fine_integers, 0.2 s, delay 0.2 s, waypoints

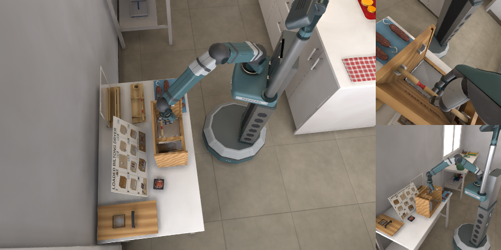R 496 411 1001, 56 14 -82, -78 -23 -58, 7, tips 15 34 124, 22 55 125, 5 56 125. Base. Camera 221 1010 2426, 8 -39 -92, -97 -23 1
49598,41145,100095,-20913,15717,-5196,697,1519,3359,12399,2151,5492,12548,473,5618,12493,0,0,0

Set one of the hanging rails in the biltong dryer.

49612,41150,100074,-20854,15728,-5249,1943,1508,2602,12433,2080,6445,12554,472,6417,12494,-7,0,3
